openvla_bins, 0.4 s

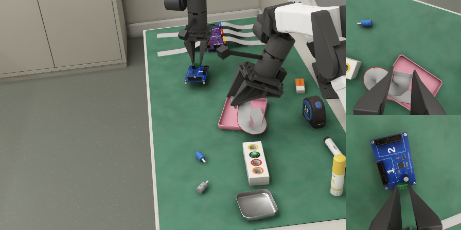R 71 -158 1562, 6 89 45, -98 -4 21, 19. L 149 -43 1304, -38 80 46, -14 -55 83, 37. Camera 798, -10 -82 -56

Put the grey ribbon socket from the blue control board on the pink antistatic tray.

128 138 141 126 127 129 30 129 128 129 129 129 126 92
